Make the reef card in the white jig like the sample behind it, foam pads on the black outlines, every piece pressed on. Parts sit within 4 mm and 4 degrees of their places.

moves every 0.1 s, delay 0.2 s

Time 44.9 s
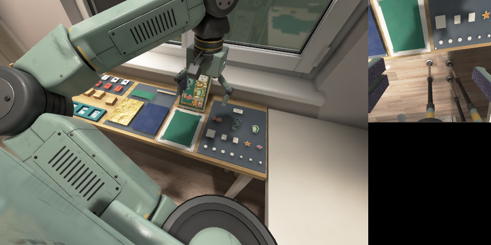C550 R514573339500600500589500454120e440539295

hold
B500502500
B499507500
B498513500
B497520500
B496526500
B495531500
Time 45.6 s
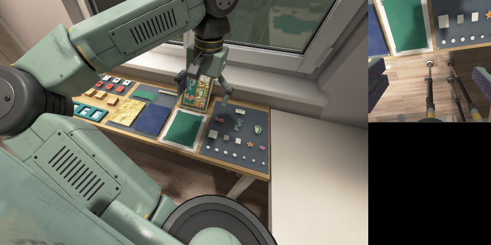C550 R514573339500600500589500454120e441539294

B494536500
B494539499
B493540499
B493542500
B493542500
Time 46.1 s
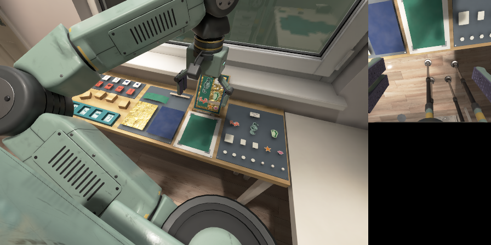C550 R514573339500600500589500454120e442539294

B494540500
B494538499
B495534500
B495530500
B496524500
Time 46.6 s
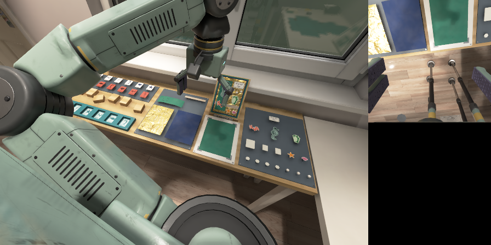C550 R514573339500600500589500454120e440539295

B497518500
B498512500
hold
hold
hold
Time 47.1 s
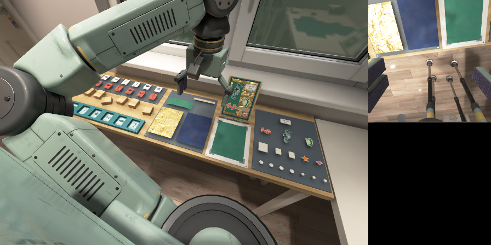C550 R514573339500600500589500454120e440539294

R501500500 B500501500
R503501499500499498500
R510502497499498496500
R519503495497496493500e502499502
R528504492496494490500e502498502
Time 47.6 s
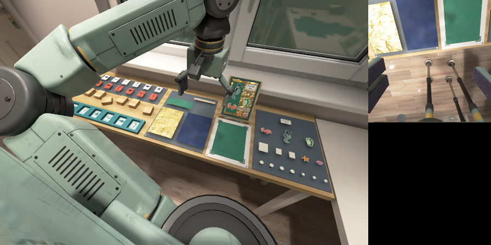C550 R516573338503600500589497455120e440539295

R535504489494491487500e502499502
R542503486492489484500e503501504
R549500483489487482500e503501505
R555495479486484480500e503501505
R559490476482481479500e503501506
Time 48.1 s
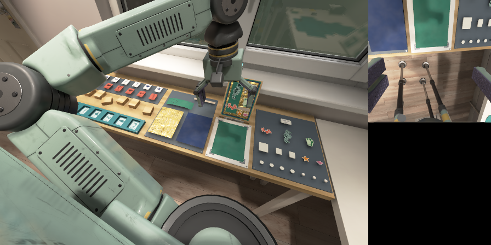C550 R535575332527596490592471472120e441538297

R560485475477478478500e503503506
R561479477473476478500e503502506
R560473479468474479500e504502506
R558467483463472480500e505502507
R553465490460471481500e504504507
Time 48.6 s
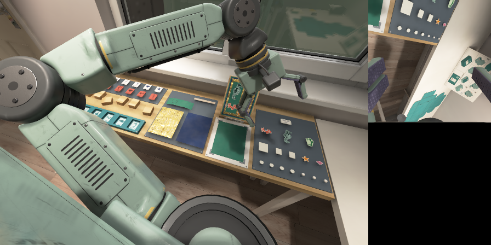C550 R564567321563574475578441521120e444538300

R548463498456470482500e504505508
R542464507453470484500e505504508
R536468516450471486500e505503508
R530475525449471488500e506503508
R523484532449472489500
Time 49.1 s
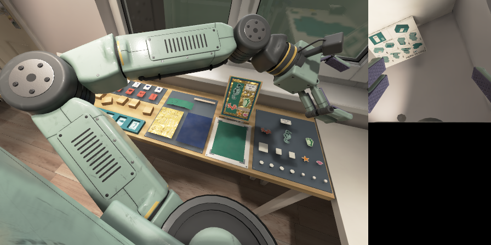C550 R591548320595525480526477594120e448538304

R516493536451472490500
R510502538452473492500
R505511539454474493500
R500518536458475494500
R496524533461476495500
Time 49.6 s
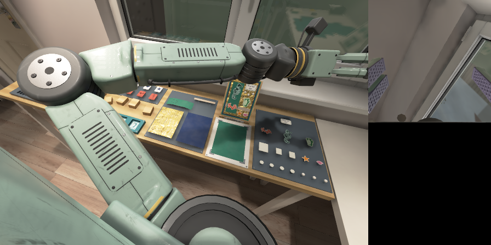C550 R599545336599507512486553584120e450538307

R492526528465478496500e504500504
R490527523470480497500e504499503
R490527519475482498500e504499503
R491524514480485498500e504499503
R491519510484488499500e503498502
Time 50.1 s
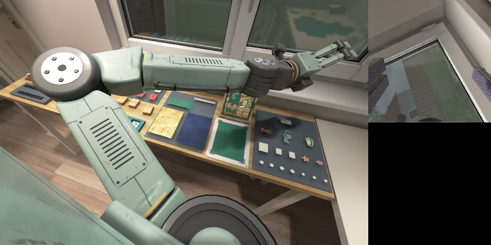C550 R596557351589517543470592526120e453539310

R493514506489491500500e502498501
R496509503494495500500e502499501
hold
R499500501499499500500
R500500500
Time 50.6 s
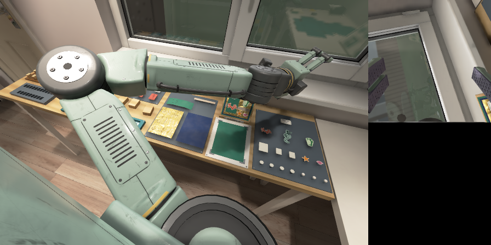C550 R592566355581526553469595500120e454540311

hold
hold
R499500503499499500500
R495500511494494498500
R490502522486487495500
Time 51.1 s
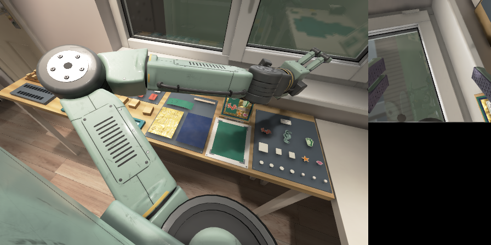C550 R592566355581526553469595499120e454539311

R483505532478479491500
R475510539471472489500
R468517542464465487500
R462523537459460485500
R459528525458457485500
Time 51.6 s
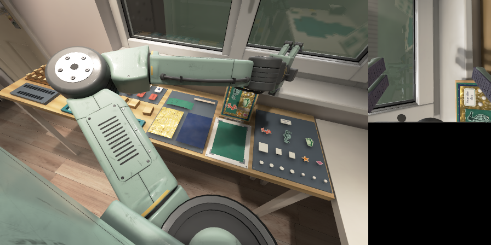C550 R583569370564539567491590456120e455541313

R456532513456454486500
R458532498456453489500
R462528485458455493500
R468522474461459496500e513504510
R473515469465464499500e511506509
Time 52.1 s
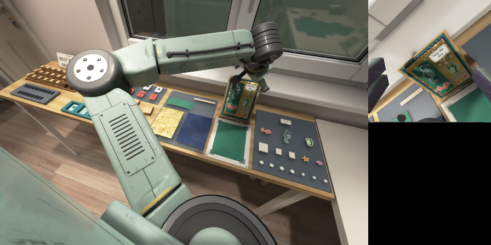C550 R562584378526579556561532427120e459544318

R479509469470471502500e510505508
R484502474477479503500e508502506
R490500480484485503500e506502505
R494500488491492502500
hold
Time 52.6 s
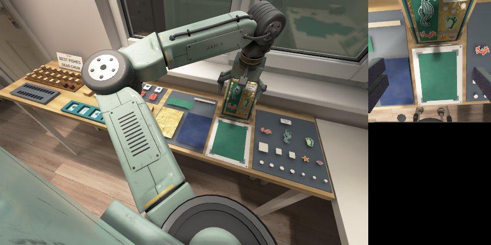C550 R550589363506599516593500463120e464546322

R499500499499499501500
R500500500
hold
hold
hold
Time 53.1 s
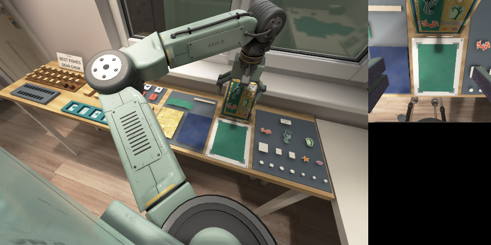C550 R549589361504599511595500467120e465546322

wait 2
R496504499
R490510498499501500500
R482518497498500500500
R476524497498500500500
R471529495497500499500
R468532494497500499500e471519483
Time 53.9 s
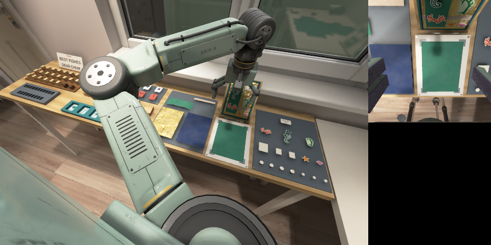C550 R543596360504600509594499467120e459551320

R466533494497500500500
R466534494496500500500
R466534494496500500500
R467533495497500500500
R469531494497500500500e480515480
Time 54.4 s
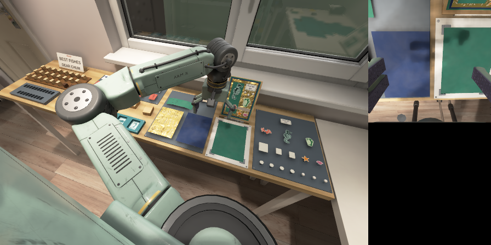C550 R525613357505600503594496467120e445563311

R473527495497500500500e485512483
R479520496
R486514498499500500500
R493509499
R498507500
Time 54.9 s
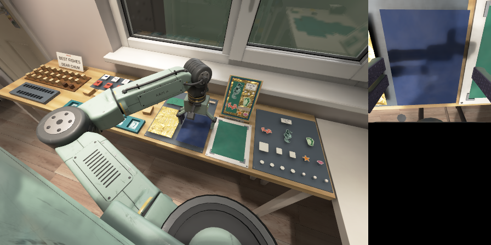C550 R513625355505600499594494467120e437569302

R500504500
hold
R500500500
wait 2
R500504500
R500508500
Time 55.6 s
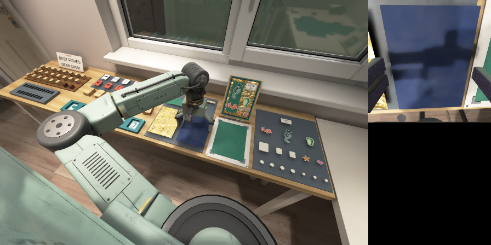C550 R512627355505600498594495467120e436570302

R500508500
R501506499
R502504499
R503502499500500501500
R502501499501500503500
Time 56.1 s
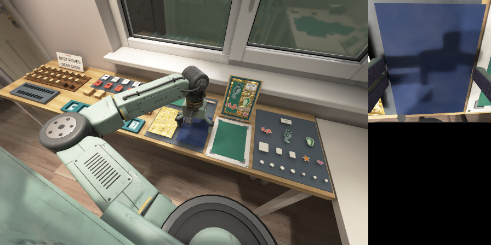C550 R512631355505600498594494467120e436572302

R501502500502500505500
hold
hold
R500500500500500500500
R500500500500500500496
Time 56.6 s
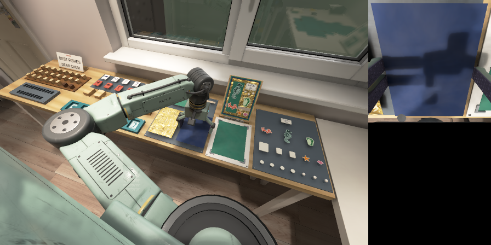C550 R513631354500600500594500467120e438571304

hold
R501498500
R501494499500500500496
R504489498
R510485496e506488506
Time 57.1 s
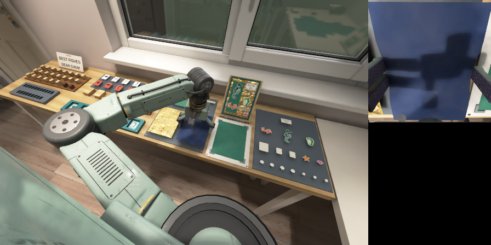C550 R513630354500600500594500467116e438570304

R521485494
R532489490
R543493486
R550496484e530495529
R550501484e533496529
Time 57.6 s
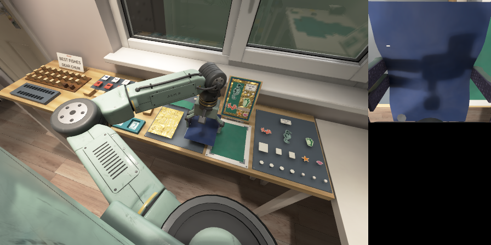C550 R526625350500600500594500467116e445567312

R546505485e532499526
R538510487e528503521
R528515491e521506515
R516517495
R506514498
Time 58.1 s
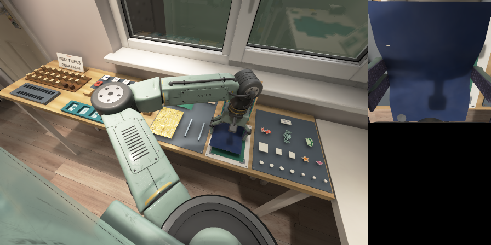C550 R547627343500600500594500467116e458566323

R501510500
R500507500
R500504500
hold
hold
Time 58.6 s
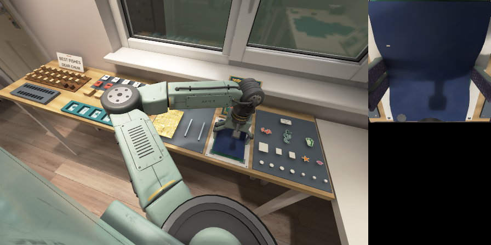C550 R550633343500600500594500467116e461570325

hold
R500501500500500500504
R500502500
hold
hold
R500497500
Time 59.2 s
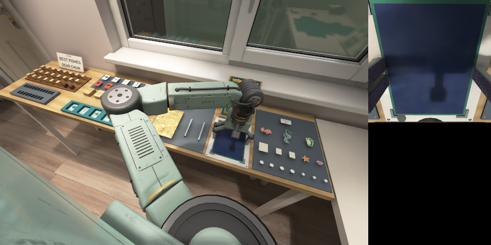C550 R550634343500600500594500467120e461570325

R500494500
R500490500
R500489500
R500492500
hold
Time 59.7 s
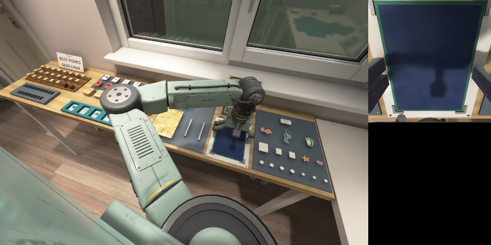C550 R550631343500600500594500467120e461569325

hold
hold
R500500500500500500464
hold
hold
hold
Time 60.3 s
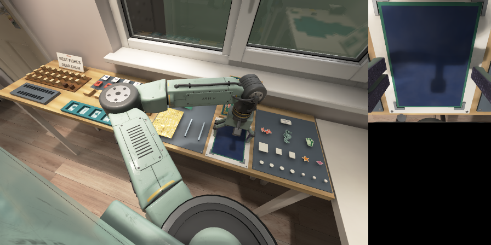C550 R550630343500600500594500467116e461568325

hold
hold
hold
hold
R500501500
